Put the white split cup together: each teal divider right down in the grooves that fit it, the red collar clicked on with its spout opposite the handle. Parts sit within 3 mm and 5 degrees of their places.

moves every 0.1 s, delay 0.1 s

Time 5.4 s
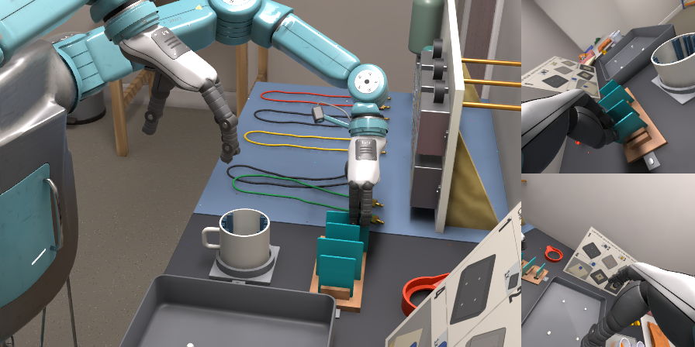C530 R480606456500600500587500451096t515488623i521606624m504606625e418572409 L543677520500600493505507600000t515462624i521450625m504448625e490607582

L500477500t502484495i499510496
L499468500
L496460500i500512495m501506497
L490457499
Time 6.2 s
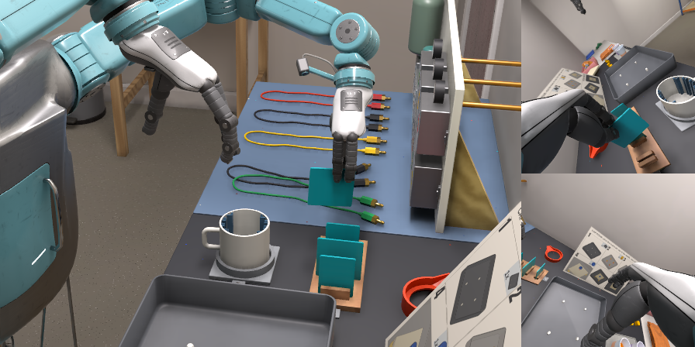C530 R480606456500600500587500451096t515488623i521606624m504606625e418572409 L530654519500600493507507600000t516461624i522449626m504449626e480601593

L449500494500502501500
L451500494500502501500
L456500495500502501500
L463501496500502501500
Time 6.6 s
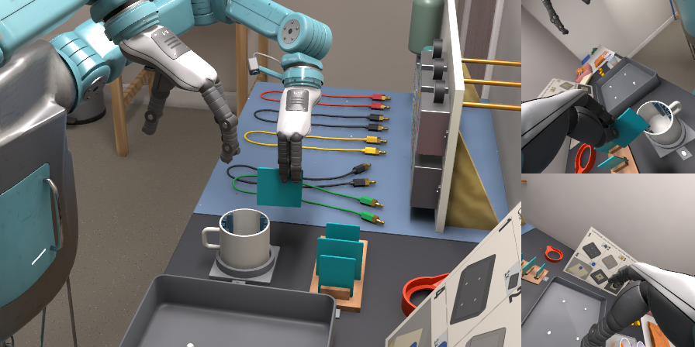C530 R480606456500600500587500451096t515488623i521606624m504606625e418572409 L509654516500600493509507599000t516461624i522449626m504449626e473609602

L475504497
L486506498
L494505499499501500500
hold
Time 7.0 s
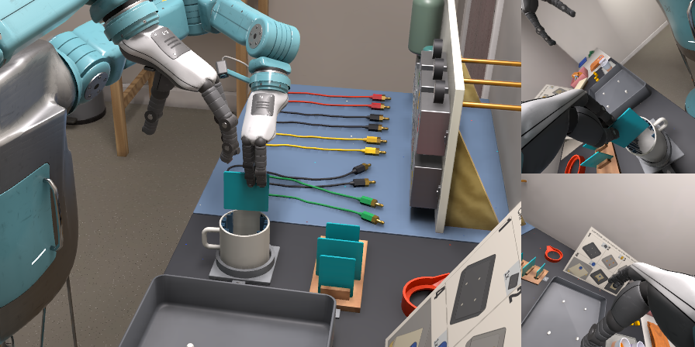C530 R480606456500600500587500451096t515488623i521606624m504606625e418572409 L500655515499600493511507599000t516461624i522449626m504449626e471614604

hold
hold
L501501501499501500500
L501502501498501500500
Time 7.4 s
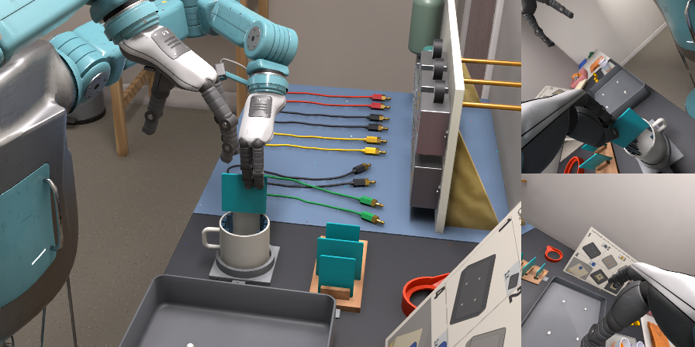C530 R480606456500600500587500451096t515488623i521606624m504606625e418572409 L500656515500600492512508599000t516461624i522449626m504449626e471614604

L500504501497501499500
L500504501497501499500
L500505500498501499500
L500507500
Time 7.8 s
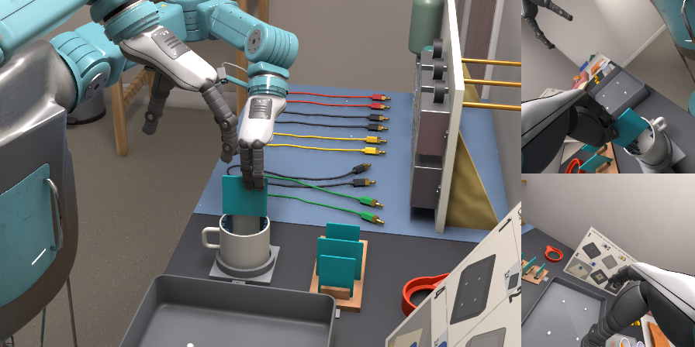C530 R480606456500600500587500451096t515488623i521606624m504606625e418572409 L500657516500599488513511598000t516461624i522449626m504449626e470618605

L500507500
L501506500
hold
hold
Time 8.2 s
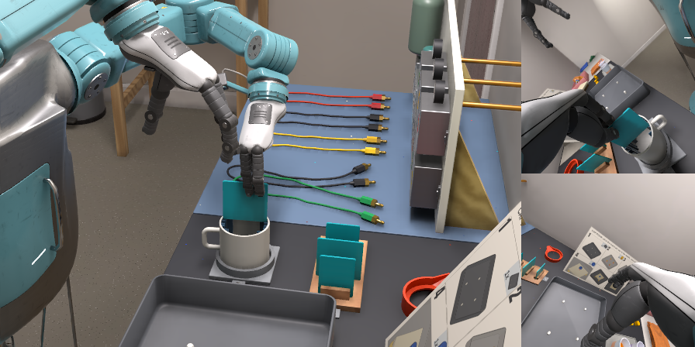C530 R480606456500600500587500451096t515488623i521606624m504606625e418572409 L500660515501599488514512598000t516461624i522449626m504449626e470618606

L499502500
hold
Lt502481493i497513494m500507496
Lt503473487i497519490m500510494
Lt504472486i498520490
L500504500t505471486m501511494
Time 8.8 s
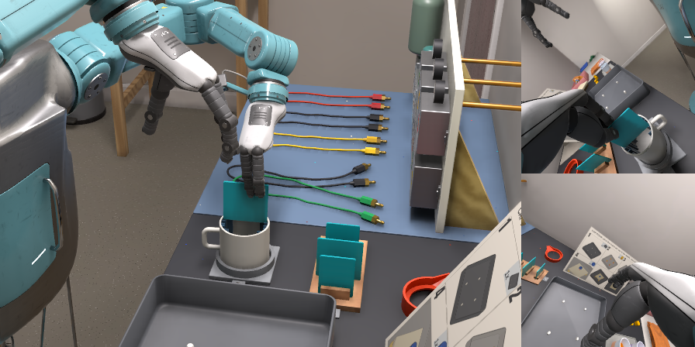C530 R480606456500600500587500451096t515488623i521606624m504606625e418572409 L500660515501599488514512598000t515461624i520449625m503449625e470618606

L500508500
L500513501
L500517501
L498523501
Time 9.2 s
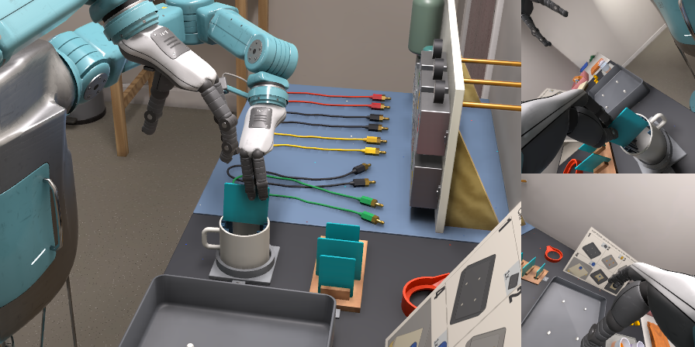C530 R480606456500600500587500451096t515488623i521606624m504606625e418572409 L500662515502599487514512598000t514460624i520449625m501449625e470619606

L497526501
L497524501t505472487m504512493
L498520501
L498515501
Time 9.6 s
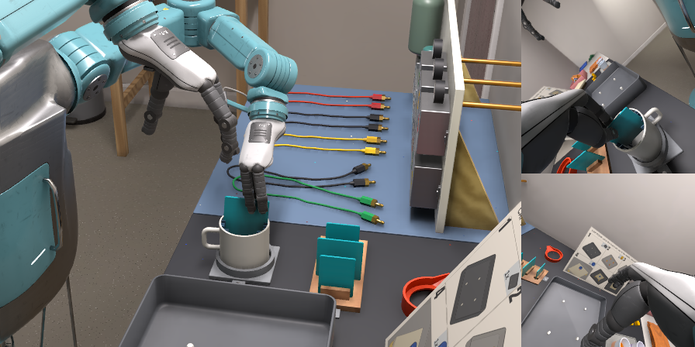C530 R480606456500600500587500451096t515488623i521606624m504606625e418572409 L500669515501599488514512598000t514460624i520449625m501449625e470619606

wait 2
L499507501
Lt503479491i500515493m503510495
L499507501t501493498i500505498m501503499
Lt500501500i500499500m500499500
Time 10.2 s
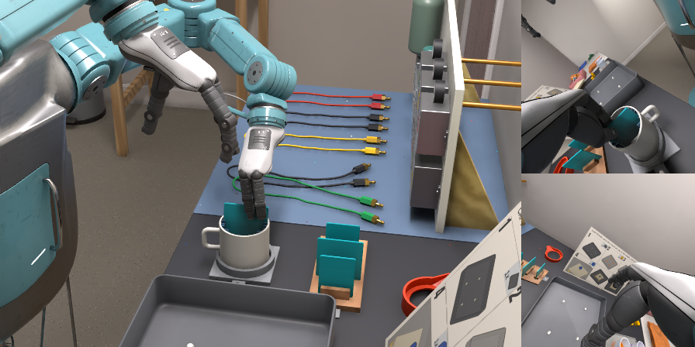C530 R480606456500600500587500451096t515488623i521606624m504606625e418572409 L500670515501599488514512598000t514461624i519449625m503449625e470619606

L499504501t500501500i500499500m499499500
L499499501t500502500i500498500m499498500
L500494500502500500500t500502500i500498500m499498500
L500489499505499500500t501506500i500493500m499492500
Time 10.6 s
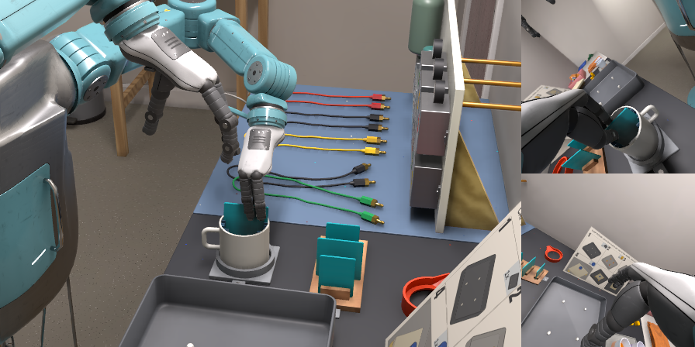C530 R481606456500600500587500451096t515488623i521606624m504606625e418572409 L500670515501599489514511598002t514463624i519446626m501446626e470619605

L499483499508498501500t501511500i501487500m500488499
L497481501510498501500t501514500i501485500m501488499
L494487508511499500500t500510500m502489500
L490495513510499499500t500505501i501494500m502493501
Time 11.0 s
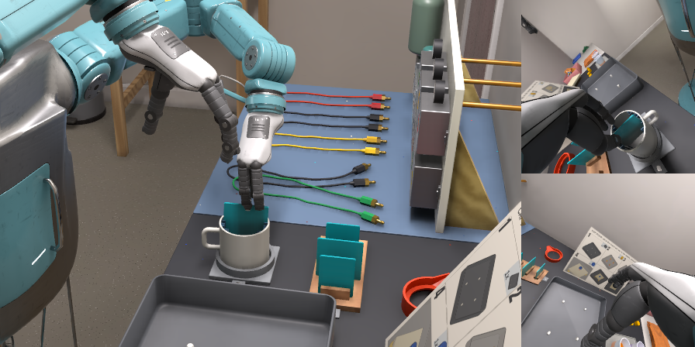C530 R480606456500600500587500451096t515488623i521606624m504606625e418572409 L498663517501600503511497599028t515476624i520432626m502434625e472612603

L491503512507500500500m502496501
L494508508504500500500
L497513504502500500500t500499500
L498515502
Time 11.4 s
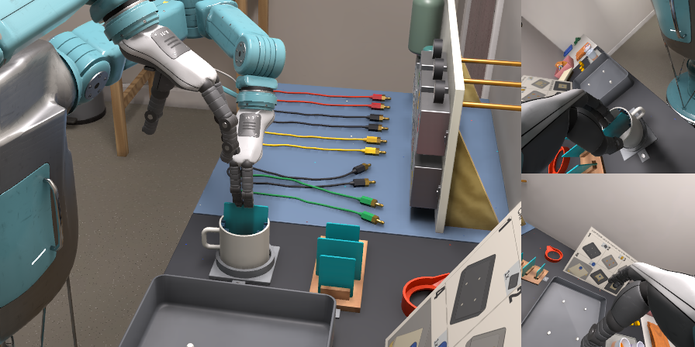C530 R480606456500600500587500451096t515488623i521606624m504606625e418572409 L496665521502600509511490599032t515477625i521430625m504430625e471615605

L499520502
L501523502
L501521502m501498501
L500514501
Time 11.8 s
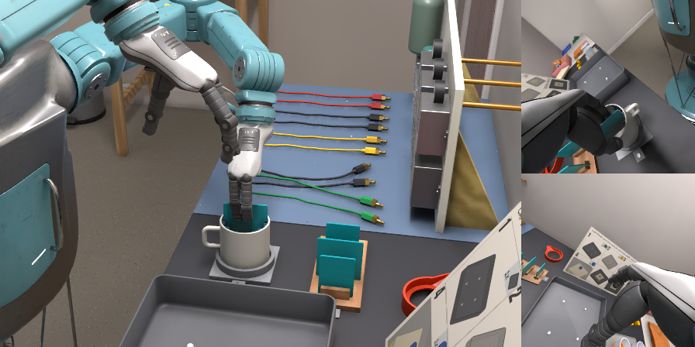C530 R481606456500600500587500451096t515488623i521606624m504606625e418572409 L496673521501599510511490599033t515477625i521429626m504429626e471616604

L499508500
Lm500501500
hold
Li500502500
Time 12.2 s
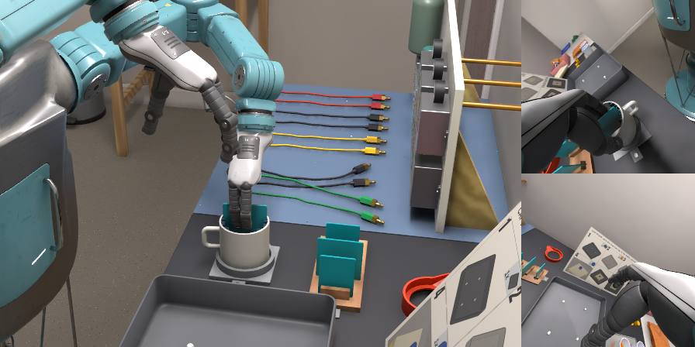C530 R480606456500600500587500451096t515488623i521606624m504606625e418572409 L495674521501599510511490599033t515477625i521429626m504429626e471616604

hold
L500500499m500502499
L500499497i501502499
L500496497
L500492497
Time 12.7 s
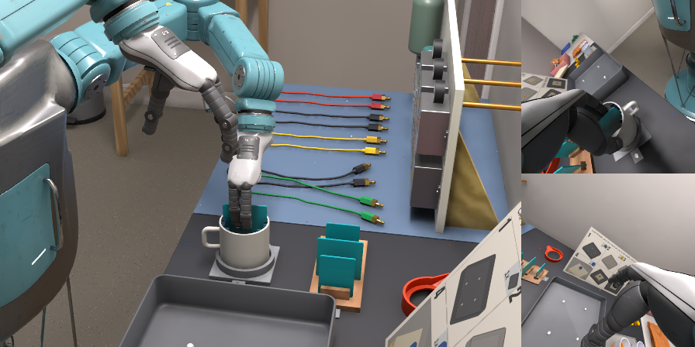C530 R480606456500600500587500451096t515488623i521606624m504606625e418572409 L495674520501599510511490599033t515477625i521430625m504429625e472614604

L500486498
L500483499i499500500
L500481500m500499501
L500482500i499499501
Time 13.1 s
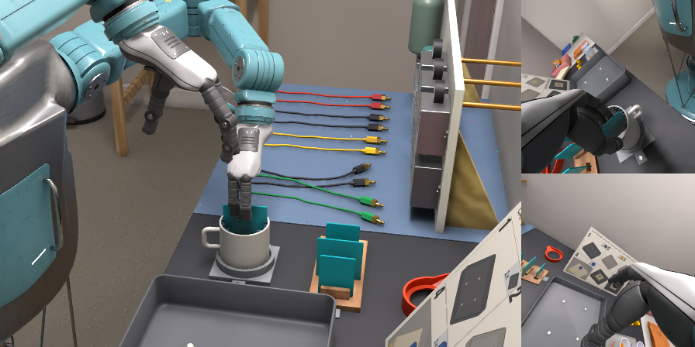C530 R480606456500600500587500451096t515488623i521606624m504606625e418572409 L495668520501599510511490599032t515477625i521430625m504430625e472613604

L500487502500499500500
L500492503
L500496505
L500499506
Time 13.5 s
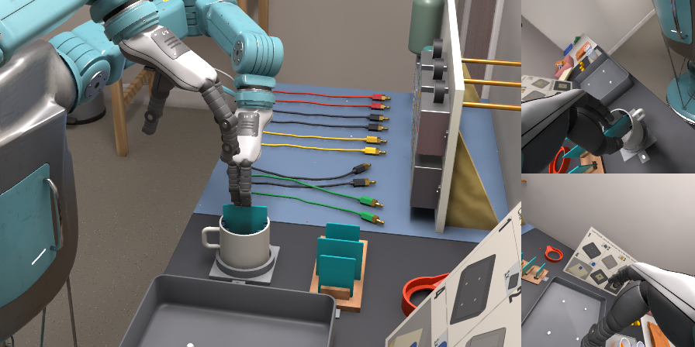C530 R480606456500600500587500451096t515488623i521606624m504606625e418572409 L495663521501599510510490599032t515477625i521429626m504429626e471614605

hold
hold
hold
L500505501
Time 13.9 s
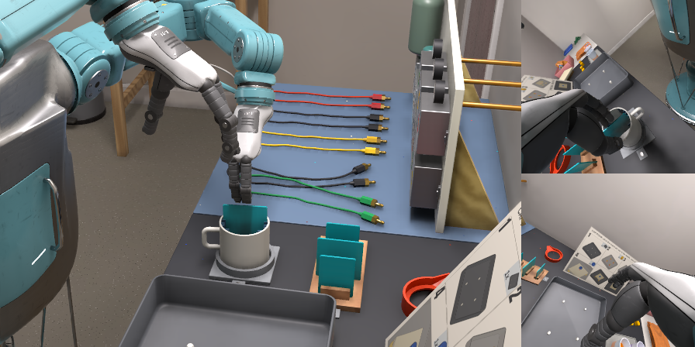C530 R480606456500600500587500451096t515488623i521606624m504606625e418572409 L495663522501599510510490599032t515477625i521429626m504429626e470616605

L500509502
L500511501
L500512500
L500515501
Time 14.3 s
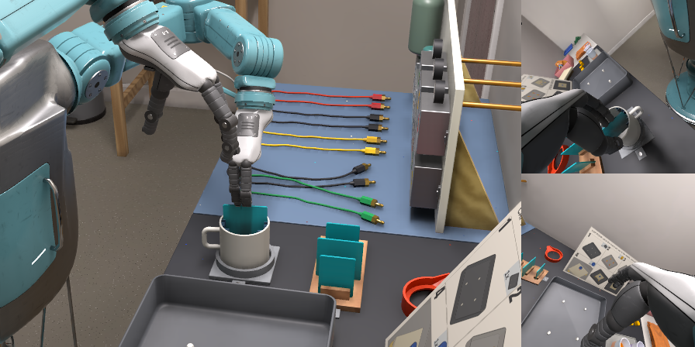C530 R480606456500600500587500451096t515488623i521606624m504606625e418572409 L495665522501600509510491599031t515477625i521430625m505431625e470618605

L501516502
L501513502m499497501
Li501499500
Lm499496501
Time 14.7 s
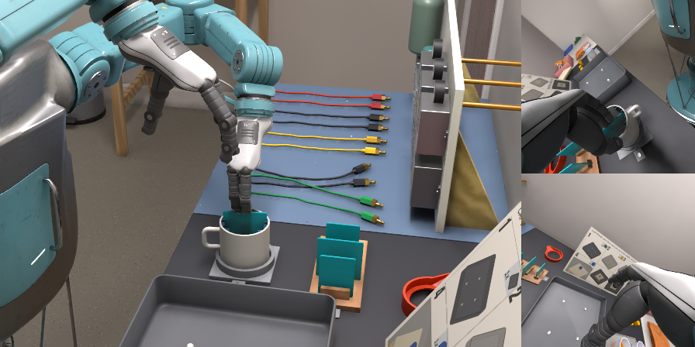C530 R480606456500600500587500451096t515488623i521606624m504606625e418572409 L495669522501600509510491599031t515477625i521431625m504432625e470618606

Li501498500
Lm500495502
L500510502
L500514502m500495502
L500516501i500499501m499494503
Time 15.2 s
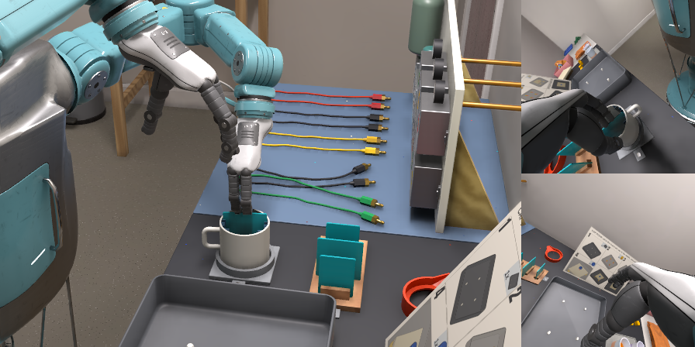C530 R480606456500600500587500451096t515488623i521606624m504606625e418572409 L495670522502600509510491599031t515477625i522430625m504431624e469619606

L500515501
L500512502
Li500498501m500493503
Li500497501m500492503
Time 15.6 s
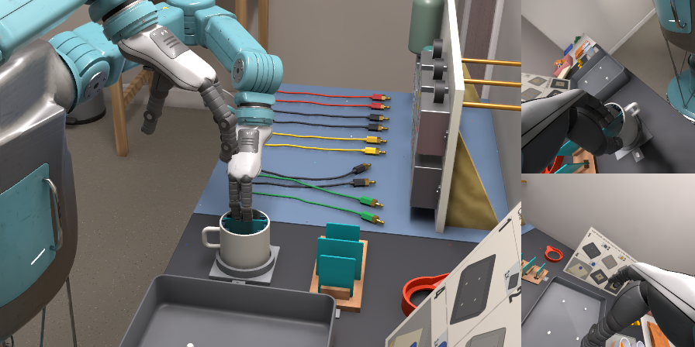C530 R480606456500600500587500451096t515488623i521606624m504606625e418572409 L495672521502600508510492599030t515477625i521431625m504432624e470619606

Lm500491503
L500509502t500496500m500498502
L500502502t501493499i500502500m500499501
L502495502t501486497i500507499m500502500
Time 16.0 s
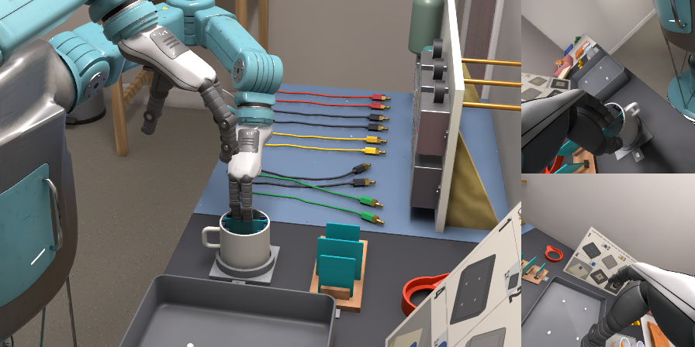C530 R480606456500600500587500451096t515488623i521606624m504606625e418572409 L495672522501600509510491599028t515474625i521430625m504432625e470618605

L514488499500501501500t502480494i499513497m500506498
L528484495498502501500t501487496i499510497m500505498
L541489492496502501500t499509502i500497501m500500501e519463479
L551496490494503500500e523471473
